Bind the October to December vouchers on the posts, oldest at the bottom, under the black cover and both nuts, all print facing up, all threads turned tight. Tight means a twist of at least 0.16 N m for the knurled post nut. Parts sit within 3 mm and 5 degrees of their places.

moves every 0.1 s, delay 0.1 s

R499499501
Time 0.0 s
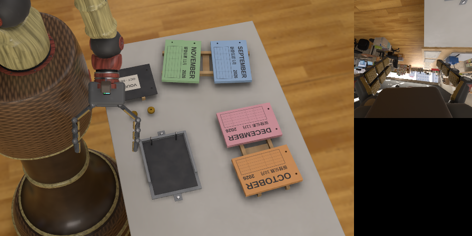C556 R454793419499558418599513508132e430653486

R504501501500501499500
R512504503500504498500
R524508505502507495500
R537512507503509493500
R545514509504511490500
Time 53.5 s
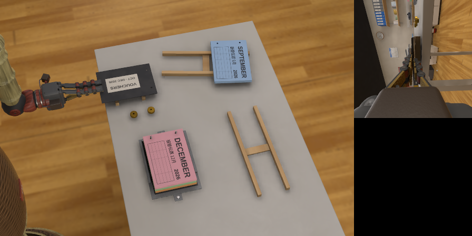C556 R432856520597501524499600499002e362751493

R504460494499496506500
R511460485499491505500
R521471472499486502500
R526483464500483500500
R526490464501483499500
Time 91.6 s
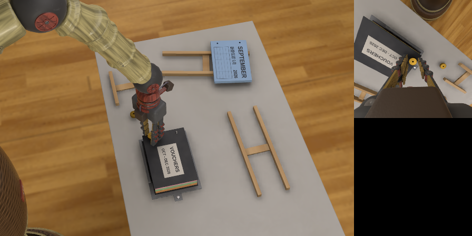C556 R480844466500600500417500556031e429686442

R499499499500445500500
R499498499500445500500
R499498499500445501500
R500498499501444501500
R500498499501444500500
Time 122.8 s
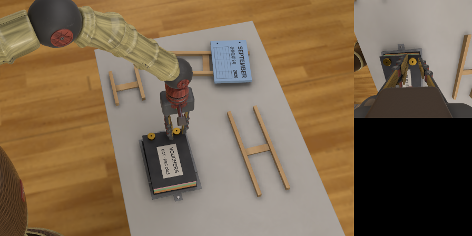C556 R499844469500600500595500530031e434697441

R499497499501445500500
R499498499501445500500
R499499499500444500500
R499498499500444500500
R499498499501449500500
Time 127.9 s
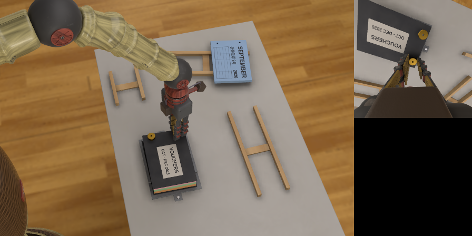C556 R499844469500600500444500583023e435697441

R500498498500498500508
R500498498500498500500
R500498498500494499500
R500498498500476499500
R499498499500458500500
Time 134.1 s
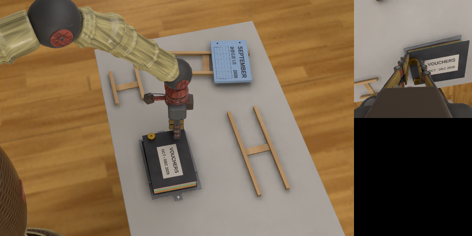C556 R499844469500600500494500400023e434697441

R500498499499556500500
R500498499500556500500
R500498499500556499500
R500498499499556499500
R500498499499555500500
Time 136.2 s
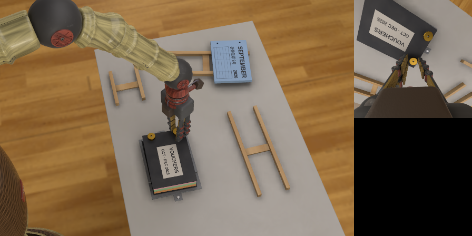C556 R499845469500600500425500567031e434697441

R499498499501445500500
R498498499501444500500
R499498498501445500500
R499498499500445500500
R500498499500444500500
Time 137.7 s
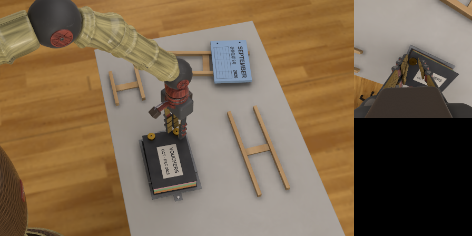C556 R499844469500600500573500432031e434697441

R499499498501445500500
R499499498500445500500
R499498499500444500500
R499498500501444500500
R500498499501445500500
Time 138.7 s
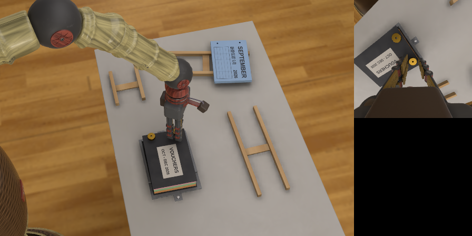C556 R499844469500600500522500597031e434698441

R499498499500468500500
R499498499500488500500
hold
hold
R499498498500501500488
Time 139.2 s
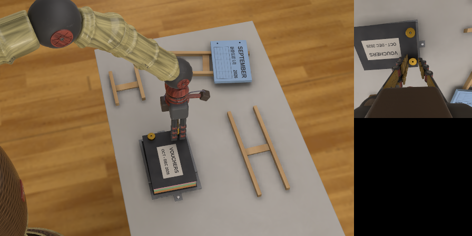C556 R499844469500600500483500599031e434698441

hold
hold
hold
hold
hold
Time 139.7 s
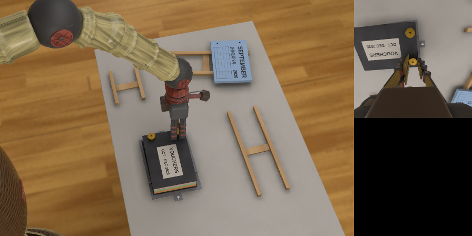C556 R499844469499600499484500599023e434698441

hold
R500498499500500499495
R500498499500503499500
R500498499500523500500
R500498499500544500500
R500498499500554499500
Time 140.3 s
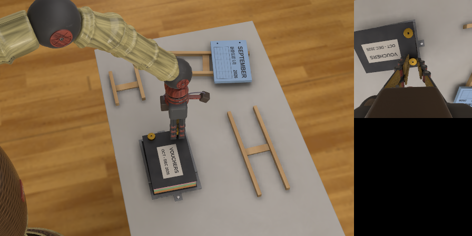C556 R499844469500600500498500600023e434698441

R499498499499555499500
R499498499499555500500
R499498499500556500500
R499498499500556500500
R499498499499555500500
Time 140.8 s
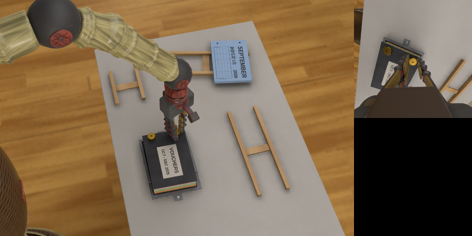C556 R499844469500600500585500553023e434697441

R499498499499555500500
R499498499500556500500
R499498499500556500500
R499498499500556500500
R499498499500556500500
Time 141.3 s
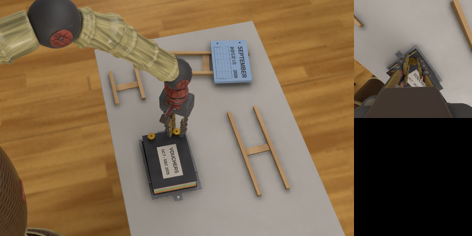C556 R499844469500600500589500454023e434697441

R499498499500556500500
R500498499499555500500
R500498499499555500500
R500498499499556499500
R500498499499556499500
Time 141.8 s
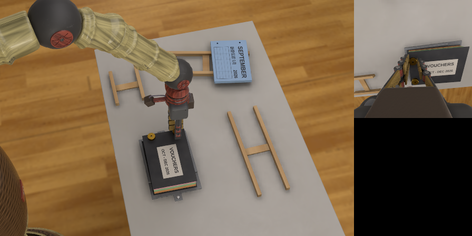C556 R499845469499600500505500400023e434698441

R500498499500555499500
R500498499500555499500
R500498499499556500500
R500498499499556500500
R500498499499556499500
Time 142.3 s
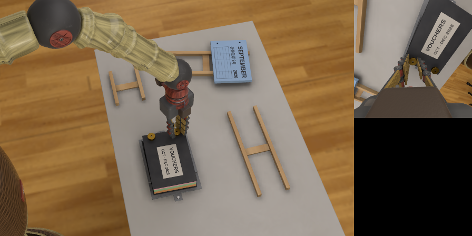C556 R499845469500600500416500446023e434698441

R500498499500555499500
R500498499500555499500
R500499499499556499500
R500498499499556499500
R500498499500552499500
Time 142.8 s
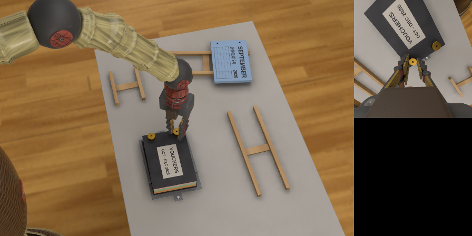C556 R499845469500600500411500546023e434698441

R500498499500532499500
R500498499500511500500
R500498499500502500500
hold
hold
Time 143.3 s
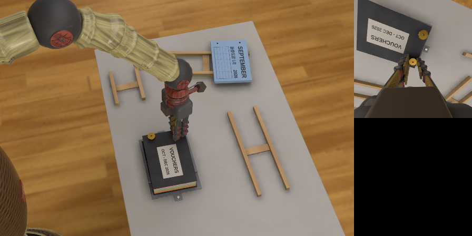C556 R499845469500600500444500583023e434698441

R500498499500499499510
R500498499500498499508
R500498499500497500500
R500498499500494500500
R499499498500477500500
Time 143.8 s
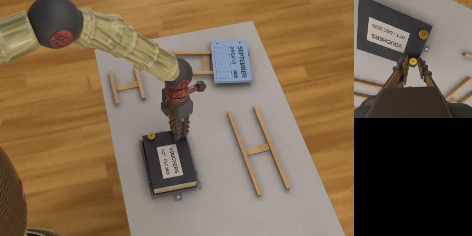C556 R499844469500600500442500582030e434698441

R498499498500458500500
R498498499501448500500
R498498499501446500500
R499498499501445500500
R499498499501445500500
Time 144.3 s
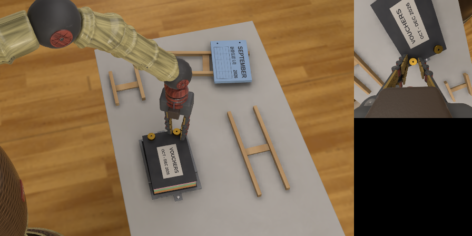C556 R499845469500600500401500512031e434698441

R500498499501445500500
R499498498500445500500
R499498498500445500500
R499498499501445500500
R499498499501445500500
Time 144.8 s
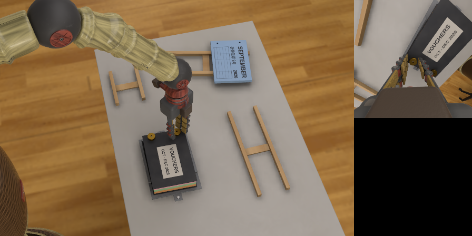C556 R499845469500600500439500421031e434697441

R499498499500445500500
R499498499500445500500
R499499499501445501500
R499499498501445501500
R500498498501445500500
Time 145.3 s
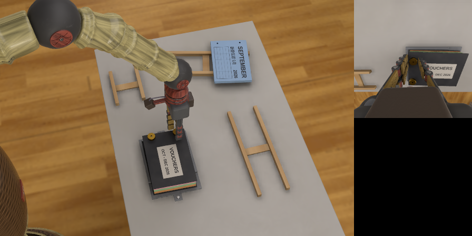C556 R499845469499600500537500407031e434698441

R500498499501445499500
R499498499500445500500
R499498499500445500500
R499498499501445500500
R499498499501445500500
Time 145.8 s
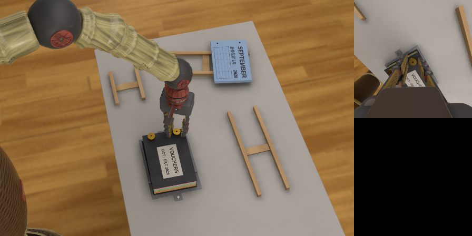C556 R499845469500600500599500485031e434698441

R499498499501445500500
R499498499501445500500
R499498499501445500500
R499498499500445500500
R500498499500445500500
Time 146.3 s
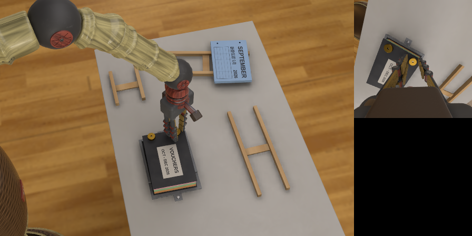C556 R499845469499600500564500577031e434698441

R499498499501445500500
R499498498501449500500
R499498498501468500500
hold
R499498499500498500500
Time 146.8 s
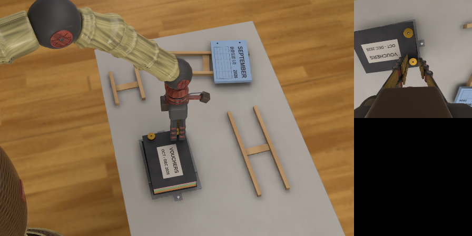C556 R499845469500600500489500599031e434698441

hold
R499499499500500500483
hold
hold
hold
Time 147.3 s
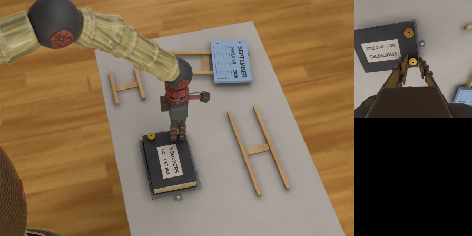C556 R499845469500600500488500599030e434698441

hold
hold
hold
hold
R499498499500504500500
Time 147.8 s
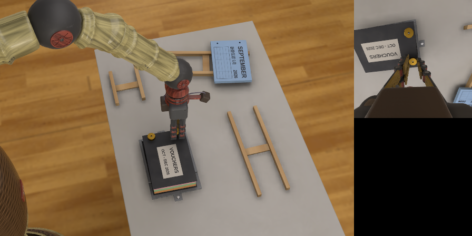C556 R499845469500600500488500599023e434698441

R499498499500523500500
R499498499500543499500
R499498499500553499500
R499498499499554500500
R499498499500554500500
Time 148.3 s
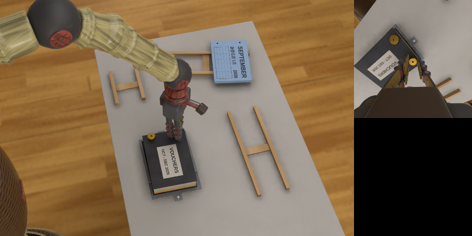C556 R499845469500600500550500587023e434698441

R499498499500554500500
R499498499499555500500
R499498499499555500500
R499498499500554500500
R499498499500554500500
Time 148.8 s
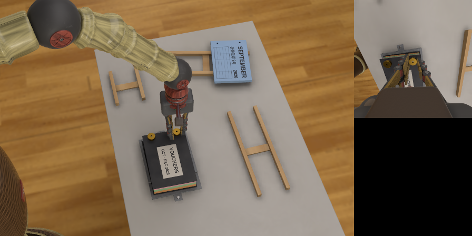C556 R499845469500600500600500503023e434698441

R500498499500554500500
R500498499500555500500
R500498500500555500500
R500498500500554500500
R500498500499554499500
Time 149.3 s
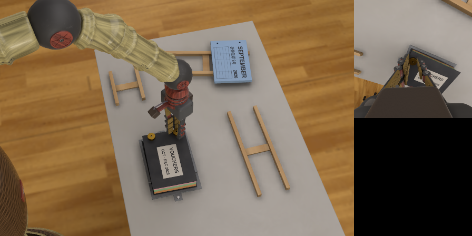C556 R499845469500600500554500416022e434698441

R500498499499554499500
R500498499499554499500
R500498499500555500500
R500498499500555500500
R500498499500554499500
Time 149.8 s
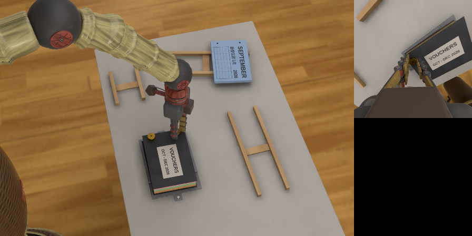C556 R499845469499600500456500410022e434698441

R500498499499554499500
R500498499499551499500
R500498499500532499500
hold
R500498499500502500500
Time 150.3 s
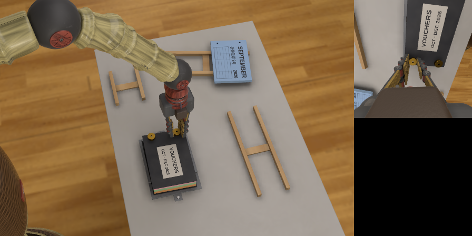C556 R499845469500600500406500467022e434698441

hold
hold
R500497499500518499500
R500497499500536499500
R500498499500543499500
R500498499500543499500
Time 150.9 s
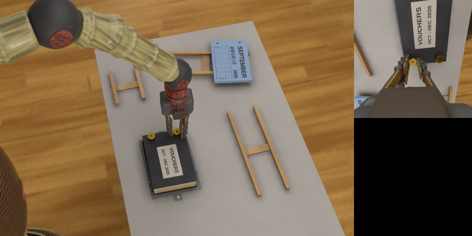C556 R499845469500600500400500493022e434698441

R500497499500544500500
R500497499500544500500
R500497498499545500500
R499497497500542500500
R500497499500526500500
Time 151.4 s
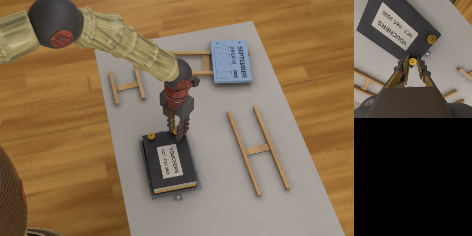C556 R499845469500600499426500567023e434698441

R500497499500510500500
Re507499503
hold
hold
R499497498500501500523
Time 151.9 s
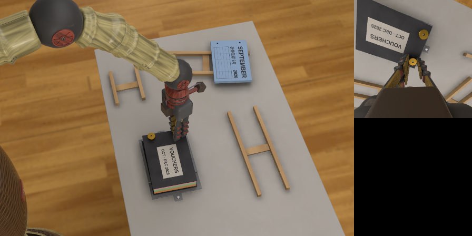C556 R499845469500600500443500582022e435698442

hold
hold
hold
hold
R499498498500500500500
R499499499
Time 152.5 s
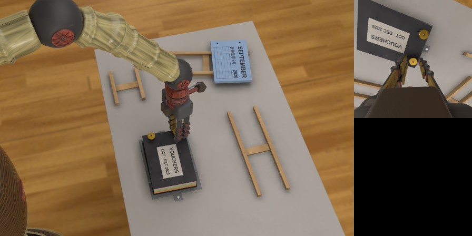C556 R499845469500600500444500583038e435697441

hold
R499497500
R499489499
R498480498500500499500
R492470495502500495500
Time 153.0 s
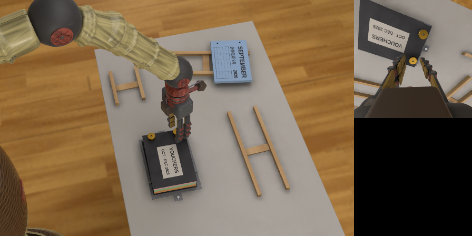C556 R499842469500600500444500583045e434696441

R485464493504500491500
R481462491505500489500
R480465490505500488500
R484475492504500490500
R490484495503500494500
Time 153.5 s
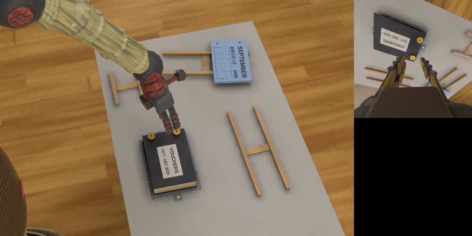C556 R491825466519598507444504583045e420676435

R496493498
hold
R500499499500500500500
hold
hold
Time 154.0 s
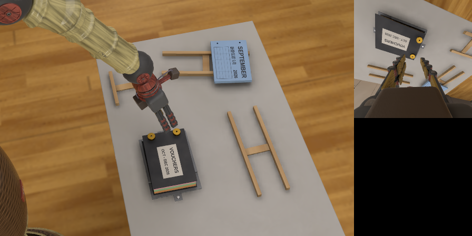C556 R490823465522597509444505583045e416672434

hold
hold
hold
hold
hold
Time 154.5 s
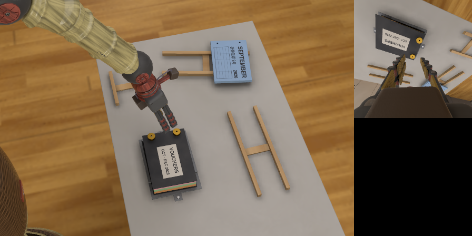C556 R489822465522597509444505583045e416672433

hold
hold
hold
hold
hold
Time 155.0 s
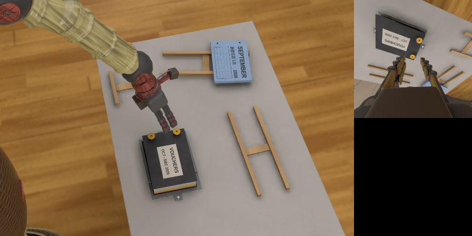C556 R489822465522597509444505583045e416672433

hold
hold
hold
hold
hold
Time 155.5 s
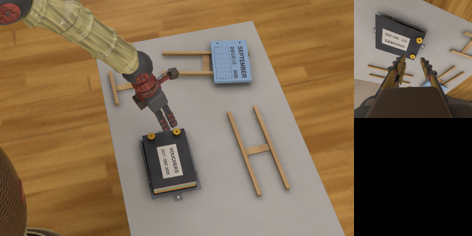C556 R489822465522597509444505583045e416672433

done
